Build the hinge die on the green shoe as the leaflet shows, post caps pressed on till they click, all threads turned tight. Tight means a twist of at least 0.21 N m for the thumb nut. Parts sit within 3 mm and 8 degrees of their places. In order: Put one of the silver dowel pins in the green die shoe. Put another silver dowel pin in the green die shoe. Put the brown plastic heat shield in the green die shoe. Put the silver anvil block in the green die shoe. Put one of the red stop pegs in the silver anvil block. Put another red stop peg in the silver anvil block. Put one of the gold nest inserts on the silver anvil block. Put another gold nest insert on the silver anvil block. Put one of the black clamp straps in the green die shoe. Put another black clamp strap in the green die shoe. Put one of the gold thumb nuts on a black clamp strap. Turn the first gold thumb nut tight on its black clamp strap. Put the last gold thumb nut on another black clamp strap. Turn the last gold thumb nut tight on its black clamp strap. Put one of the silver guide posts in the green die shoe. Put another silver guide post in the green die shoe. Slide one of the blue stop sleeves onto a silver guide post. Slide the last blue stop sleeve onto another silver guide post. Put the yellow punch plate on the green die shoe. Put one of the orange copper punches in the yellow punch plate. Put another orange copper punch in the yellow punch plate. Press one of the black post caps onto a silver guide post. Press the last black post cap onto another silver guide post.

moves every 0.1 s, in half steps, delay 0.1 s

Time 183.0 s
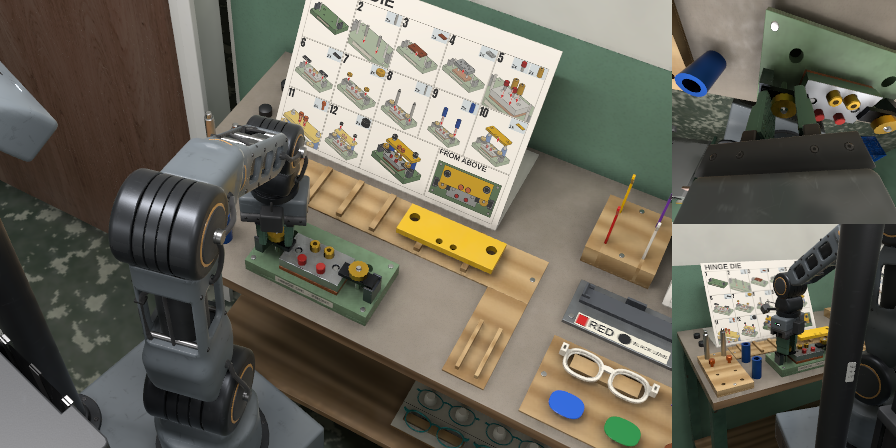C552 R480777459499600500600501492027e459681390

hold
hold
hold
R500500500500492500500
R500500500500456500500
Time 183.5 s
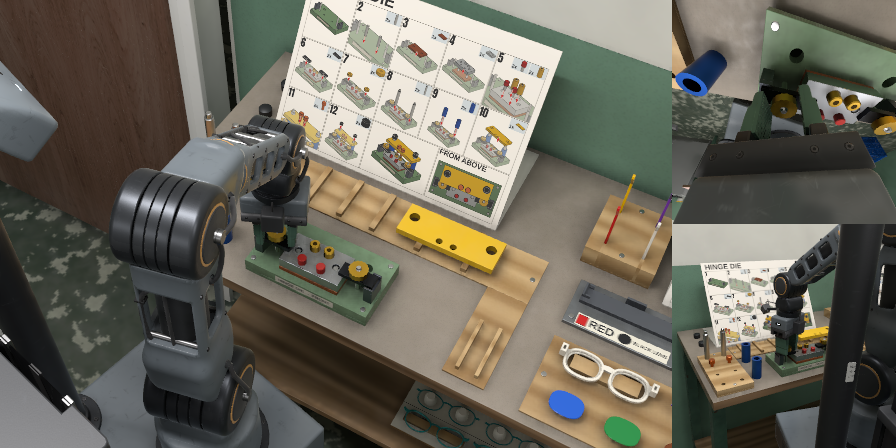C552 R480777459498600500600502493036e459681391

R500500500500418500500
R500500500500400500500
R500500500501396498500
R500500500501396498500
R500500500500396500500
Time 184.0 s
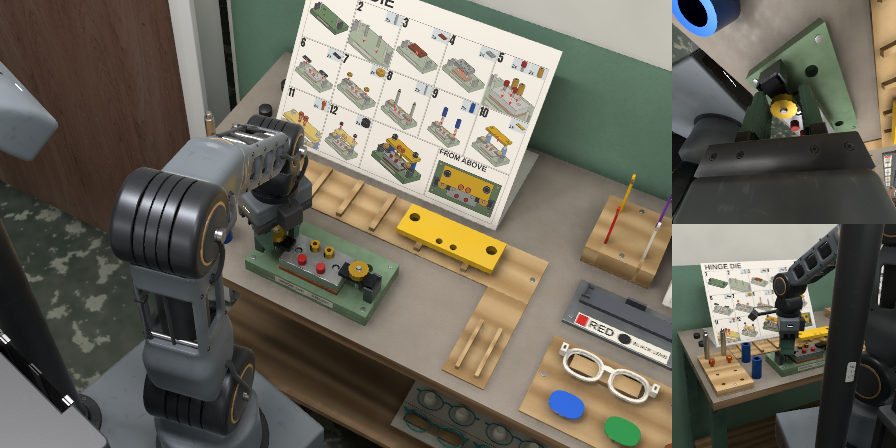C552 R480777459499600499574501567036e459681391

R500500500500396500500
R500500500500398500500
R500498500500398500500
R500500500500396500500
R500500500502396501500
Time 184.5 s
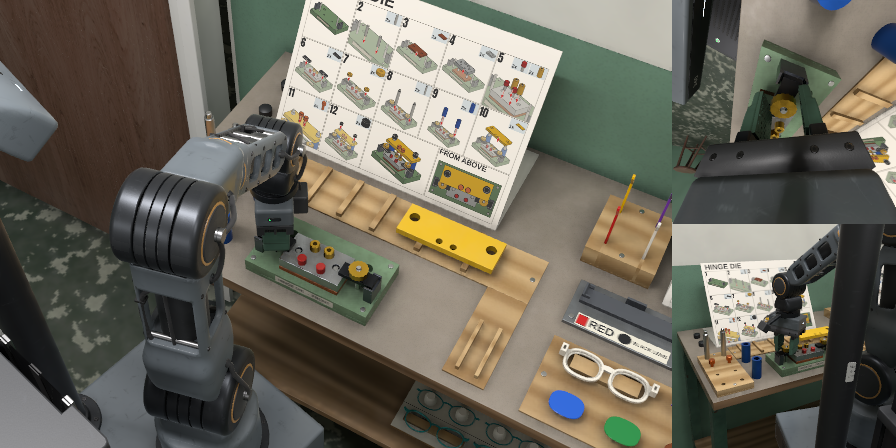C552 R480777459500600499485501599036e459681391

R500500500502396501500
R500500500500396500500
R500500500500396500500
R502500501500398500500
R502500501501398498500
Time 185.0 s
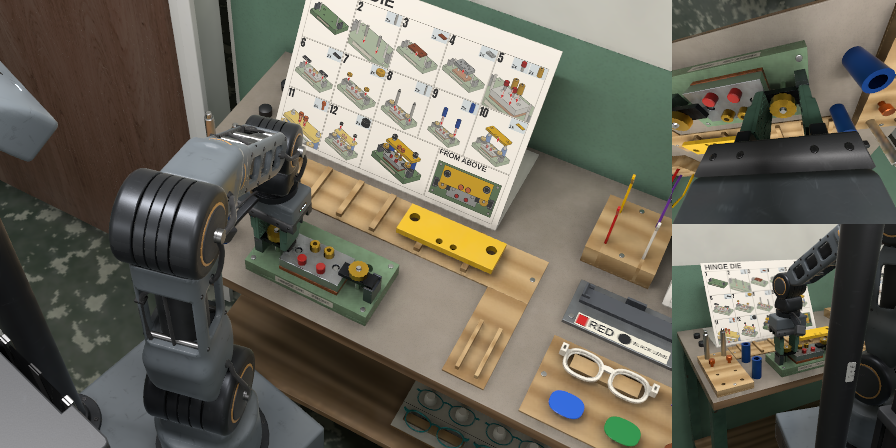C552 R480777459500600499409500543036e459681391

R500500500501396498500
R498500499500396500500
R500500500500396500500
R500500500500396500500
R500500500500396500500
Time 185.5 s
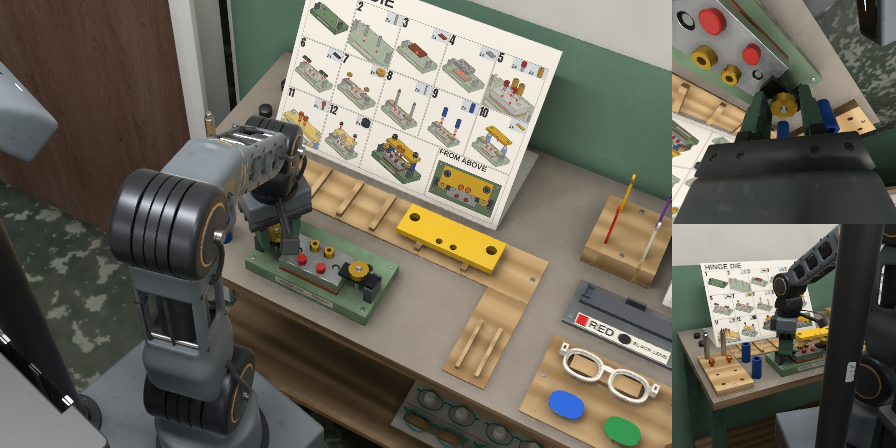C552 R480777459500600500410500457036e459681390

R500500500500396500500
R500500500503398500500
R500498500503396500500
R501498498500396500500
R500500500500396500500
